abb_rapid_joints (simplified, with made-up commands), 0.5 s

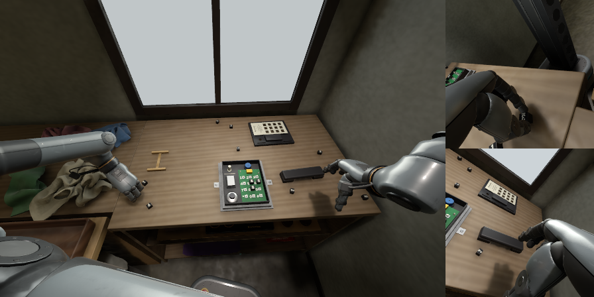R joints 61 107 -70 135 -117 48 -119, 437 -250 194, 0 0 -100, 100 0 0, 96, tips 17 -13 122, 29 106 123, 6 107 125, -18 107 121. L joints 27 92 -59 100 129 -67 -115, 361 417 21, 0 0 -100, 35 94 0, 2, tips 16 -33 124, 25 -60 125, 6 -44 75, -13 -40 67. Torso joints 689. Base. Head 11 48. Camera 127 16 642, 65 13 -75, 20 -98 0
T_ROB_R: MoveAbsJ [61.5,107.1,-70.2,135.4,-117.2,48.3,-119.4], v10, fine, tool0;
T_ROB_R: g_MoveTo 96.0;
T_ROB_R: Set_thumb [16.9,-12.7,121.9];
T_ROB_R: Set_index [29.1,106.0,123.5];
T_ROB_R: Set_middle [5.6,107.0,124.6];
T_ROB_R: Set_ring [-18.0,106.8,121.1];
T_ROB_L: MoveAbsJ [27.3,92.1,-59.1,99.6,128.7,-66.6,-114.7], v10, fine, tool0;
T_ROB_L: g_MoveTo 2.5;
T_ROB_L: Set_thumb [16.3,-32.9,124.2];
T_ROB_L: Set_index [24.6,-59.9,125.4];
T_ROB_L: Set_middle [5.6,-43.9,74.5];
T_ROB_L: Set_ring [-13.1,-39.8,66.6];
Set_torso [689.2];
Set_base [0.0,0.0,0.0];
Set_head [11.5,48.3];

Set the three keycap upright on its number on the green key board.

T_ROB_R: MoveAbsJ [61.5,107.1,-70.2,135.4,-117.2,48.2,-119.4], v10, fine, tool0;
T_ROB_L: MoveAbsJ [27.4,92.9,-58.7,100.4,129.2,-66.8,-114.5], v20, fine, tool0;
T_ROB_L: g_MoveTo 0.0;
T_ROB_L: Set_thumb [17.4,-39.5,122.0];
T_ROB_L: Set_index [24.6,-53.7,123.2];
T_ROB_L: Set_middle [5.6,-44.0,70.4];
T_ROB_L: Set_ring [-13.1,-40.4,62.4];
